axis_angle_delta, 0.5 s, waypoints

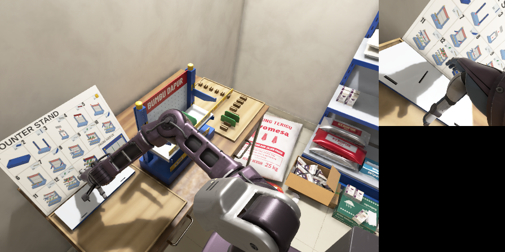R 614 -82 53, 3 1 -100, 100 -8 3, 81, tips 13 -26 94, 18 104 94, 4 105 95, -11 106 93, -25 101 74. Base. Camera 68 143 873, 36 -60 -72, -85 -52 0

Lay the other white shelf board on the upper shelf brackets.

position: -0.3 0.1 -2.9; rotation: 0.16 0.91 -0.39 1.3; thumb: 0.0 0.0 0.0; index: 0.0 0.0 0.0; middle: 0.0 0.0 -0.1; ring: 0.0 0.0 0.0; little: 0.0 0.0 0.1
base: 0.0 0.0 0.0
